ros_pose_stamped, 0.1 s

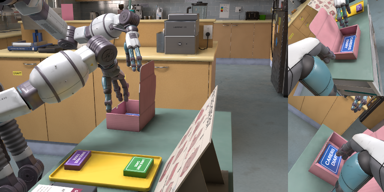R 539 -87 904, 6 2 -100, 18 98 3, 119, tips 21 -13 152, 30 127 155, 6 128 154. L 537 318 977, 0 -1 -100, -41 91 -1, 119, tips 21 13 152, 30 -130 153, 5 -130 155. Base. Camera 820 -1329 1269, -13 96 -26, 99 13 -2
right_pose: {position: {x: 0.5387, y: -0.0866, z: 0.9038}, orientation: {x: 0.091, y: 0.995, z: 0.012, w: 0.031}}
right_gripper: {position: 0.1190}
right_thumb: {thumb_x: 0.0209, thumb_y: -0.0128, thumb_z: 0.1521}
right_index: {index_x: 0.0300, index_y: 0.1268, index_z: 0.1545}
right_middle: {middle_x: 0.0062, middle_y: 0.1277, middle_z: 0.1545}
left_pose: {position: {x: 0.5371, y: 0.3177, z: 0.9769}, orientation: {x: 0.209, y: -0.978, z: 0.003, w: 0.002}}
left_gripper: {position: 0.1190}
left_thumb: {thumb_x: 0.0212, thumb_y: 0.0134, thumb_z: 0.1519}
left_index: {index_x: 0.0299, index_y: -0.1298, index_z: 0.1535}
left_middle: {middle_x: 0.0054, middle_y: -0.1298, middle_z: 0.1545}
base: {forward: 0.0000, left: 0.0000, turn_left: 0.000}

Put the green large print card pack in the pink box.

right_pose: {position: {x: 0.5347, y: -0.1425, z: 0.9038}, orientation: {x: 0.091, y: 0.996, z: 0.009, w: 0.026}}
right_gripper: {position: 0.1126}
right_thumb: {thumb_x: 0.0209, thumb_y: -0.0106, thumb_z: 0.1525}
right_index: {index_x: 0.0301, index_y: 0.1263, index_z: 0.1543}
right_middle: {middle_x: 0.0062, middle_y: 0.1253, middle_z: 0.1544}
left_pose: {position: {x: 0.5372, y: 0.3180, z: 0.9764}, orientation: {x: 0.209, y: -0.978, z: 0.002, w: 0.002}}
left_thumb: {thumb_x: 0.0213, thumb_y: 0.0128, thumb_z: 0.1525}
left_index: {index_x: 0.0301, index_y: -0.1301, index_z: 0.1535}
left_middle: {middle_x: 0.0054, middle_y: -0.1301, middle_z: 0.1545}
base: {forward: 0.0002, left: -0.0001, turn_left: 0.000}
